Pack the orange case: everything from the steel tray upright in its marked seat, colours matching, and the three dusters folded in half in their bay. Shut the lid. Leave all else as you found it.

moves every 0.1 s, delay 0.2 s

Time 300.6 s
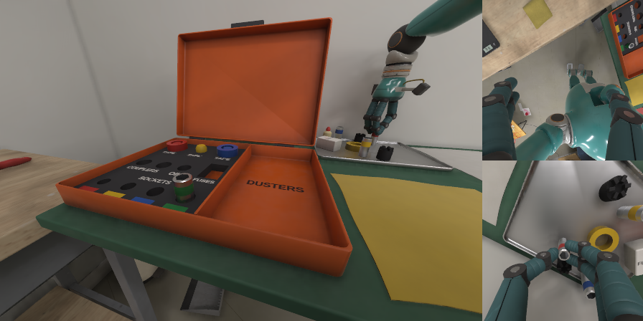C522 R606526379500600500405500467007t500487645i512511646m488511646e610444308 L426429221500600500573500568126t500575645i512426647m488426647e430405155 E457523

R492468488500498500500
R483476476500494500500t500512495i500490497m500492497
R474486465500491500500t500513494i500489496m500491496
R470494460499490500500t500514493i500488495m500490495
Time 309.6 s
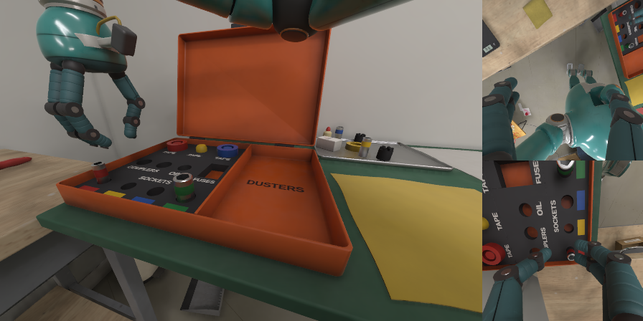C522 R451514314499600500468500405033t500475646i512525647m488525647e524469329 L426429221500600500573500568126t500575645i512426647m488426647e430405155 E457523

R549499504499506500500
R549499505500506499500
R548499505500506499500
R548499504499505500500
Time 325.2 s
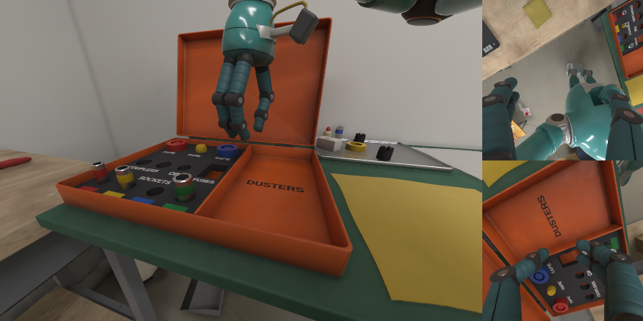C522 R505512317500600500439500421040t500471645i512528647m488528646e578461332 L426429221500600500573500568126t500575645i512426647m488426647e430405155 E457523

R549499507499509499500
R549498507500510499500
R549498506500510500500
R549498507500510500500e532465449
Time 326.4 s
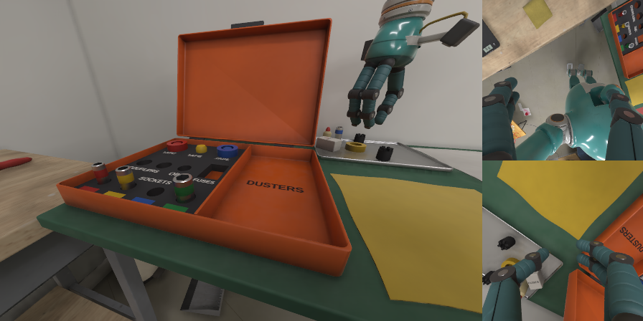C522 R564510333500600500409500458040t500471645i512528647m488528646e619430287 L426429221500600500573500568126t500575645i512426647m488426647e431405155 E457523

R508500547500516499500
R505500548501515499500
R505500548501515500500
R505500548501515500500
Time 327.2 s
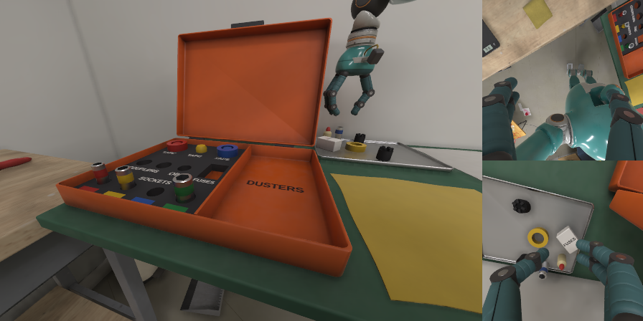C522 R572510370500600500400500501040t500471645i512528647m488528646e610444309 L426429221500600500573500568126t500575645i512426647m488426647e431405155 E457523

R503507523501506499500
R503510516501503499500
R502512510
R502511506
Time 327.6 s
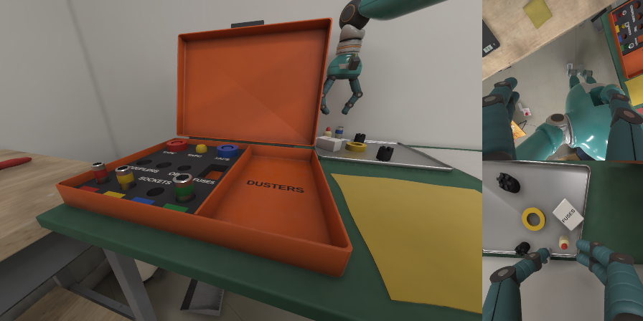C522 R574512386500600500402500518040t500471645i512528647m488528646e603452318 L426429221500600500573500568126t500575645i512426647m488426647e431405155 E457523

R501507503500500500500
hold
R500501500
hold
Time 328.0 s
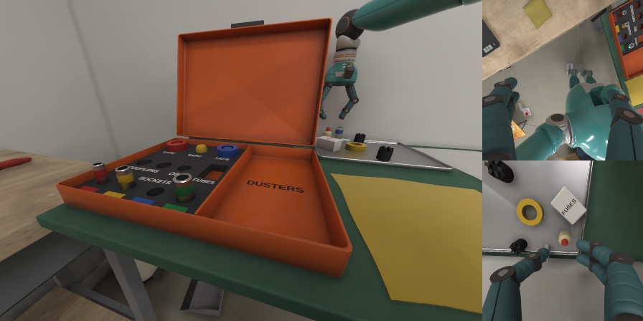C522 R574516389500600500402500519040t500471645i512528647m488528646e601455320 L426429221500600500573500568126t500575645i512426647m488426647e431405155 E457523

hold
R500501500
R500503500t500504499i500497499m500498500
R499506500t500501500i500499500
R499508500t500504499i500497499m500497499
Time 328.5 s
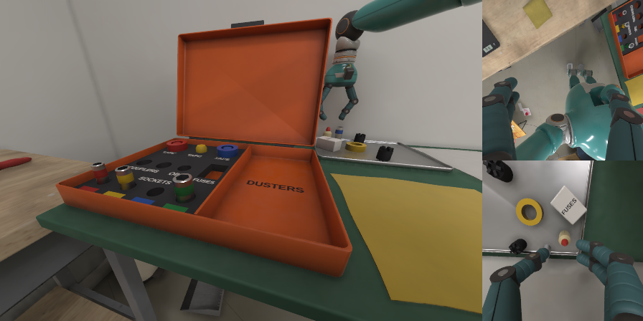C522 R574517390500600500402500519040t500471645i512528647m488528646e601455320 L426429221500600500573500568126t500575645i512426647m488426647e431405155 E457523

R500510500t500499500i500500501m500499500
R500510501
R500511501
R500511500
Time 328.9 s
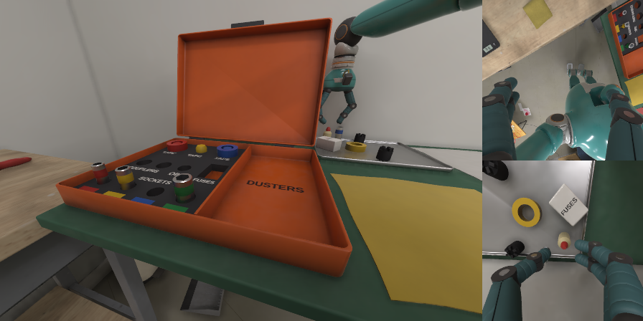C522 R574520390500600500402500519036t500473645i512526647m488526646e601456320 L426429221500600500573500568126t500575645i512426647m488426647e431405155 E457523

R500510500
R500510501i500500499
R500511501
R500511500
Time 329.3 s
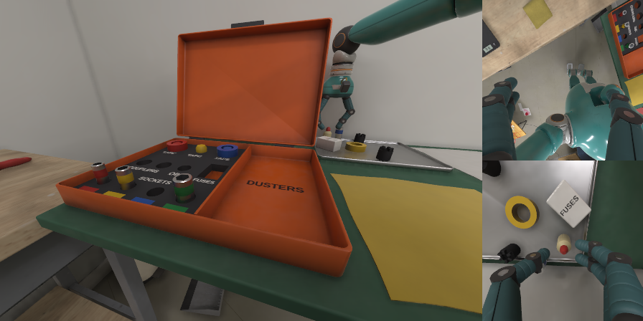C522 R574525390500600500402500519037t500472645i512526647m488526646e601457321 L426429221500600500573500568126t500575645i512426647m488426647e431405155 E457523

R500510500
R500508500
R500506500
R500504500
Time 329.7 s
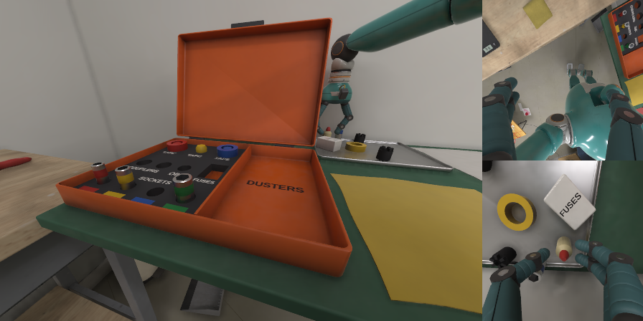C522 R574529390500600500402500519037t500472645i512526646m488526646e601459321 L426429221500600500573500568126t500575645i512426647m488426647e431405155 E457523

R500502500
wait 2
Rt500504500i500496500m500496500
hold
Ri500496500m500496500
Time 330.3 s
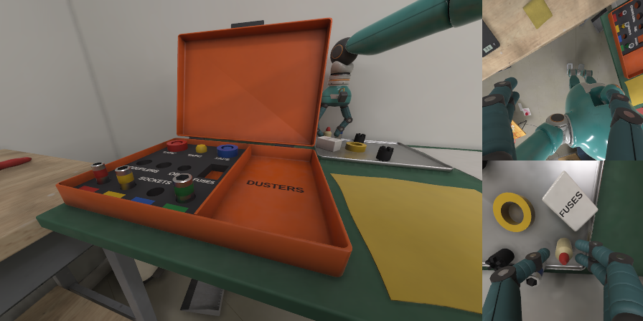C522 R574531390500600500402500519037t500472645i512526646m488526646e601460321 L426429221500600500573500568126t500575645i512426647m488426647e431405155 E457523

Rt500504500i500496500m500496500
Ri500496500m500496500
Rt500504500i500496500m500496500
Rt500504500i500496500m500496500
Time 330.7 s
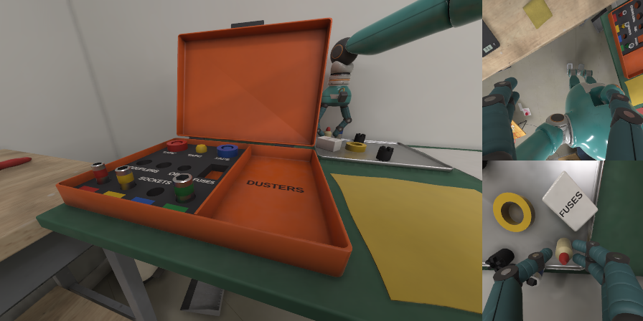C522 R574531390500600500402500519028t500477645i512522646m488522646e601460321 L426429221500600500573500568126t500575645i512426647m488426647e431405155 E457523

Ri500496500m500496500
Rt500499500i500496500m500496500
Rt500500501i500500501m500499500
Rt500504499i500499499m500498499
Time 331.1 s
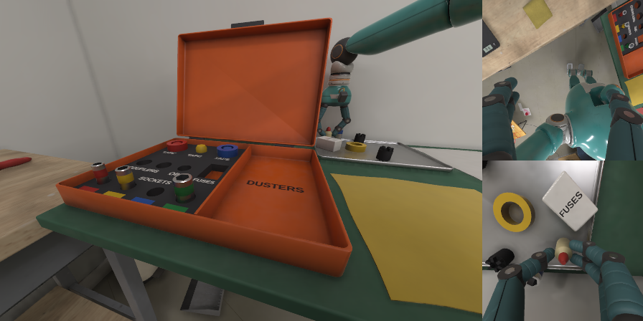C522 R574531390500600500402500519020t500480645i512517647m488517647e601460321 L426429221500600500573500568126t500575645i512426647m488426647e431405155 E457523

Rt500509497i500497498m500497498
Rt500509497i500494498m500495498
hold
Rm500493498
Ri500494498
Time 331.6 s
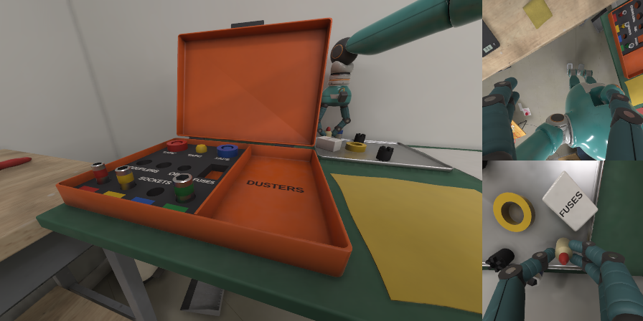C522 R574531390500600500402500519018t500482645i512517646m488517646e601460321 L426429221500600500573500568126t500575645i512426647m488426647e431405155 E457523

hold
hold
R500497500
R500492500
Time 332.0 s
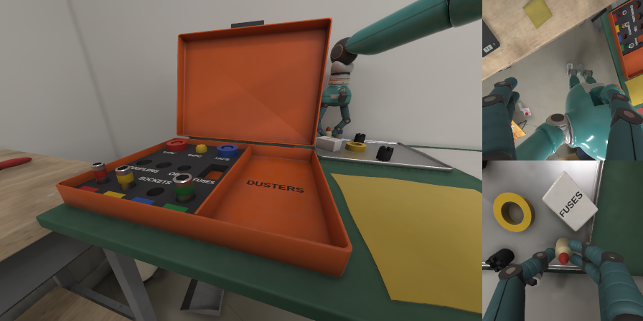C522 R574531390500600500402500519018t500482645i512516646m488517646e601460321 L426429221500600500573500568126t500575645i512426647m488426647e431405155 E457523

R500483500
R500476499
R502470495
R504467488500498500500
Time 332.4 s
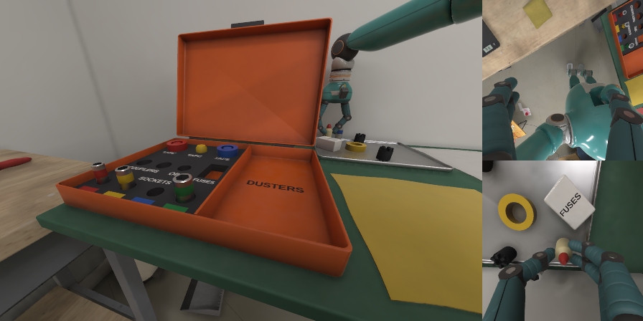C522 R574527390500600500402500519018t500482645i512516646m488517646e601458321 L426429221500600500573500568126t500575645i512426647m488426647e431405155 E457523

R509473474500493500500
R513483461500487500500
R514491453499485500500
R511495451499486500500e520468461
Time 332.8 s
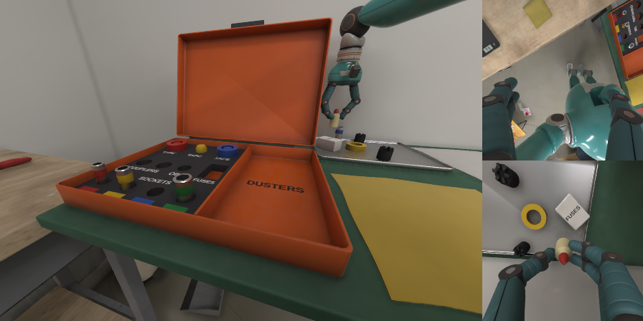C522 R576515384500600501401500515018t500482645i512516646m488517646e606451315 L426429221500600500573500568126t500575645i512426647m488426647e431405155 E457523

R504497450499486501500
R496498450499485501500
R489499451499485500500
R483500452499485500500
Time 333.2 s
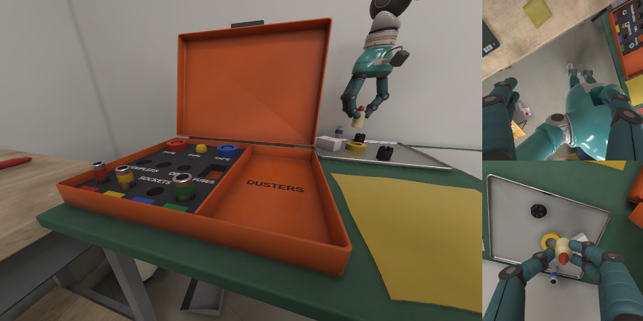C522 R580512363500600501400500493018t500482645i512516646m488517646e614436299 L426429221500600500573500568126t500575645i512426647m488426647e430405155 E457523

R478500454499485500500
R474500457499485500500
R468500463500484501500
R462500469500484501500
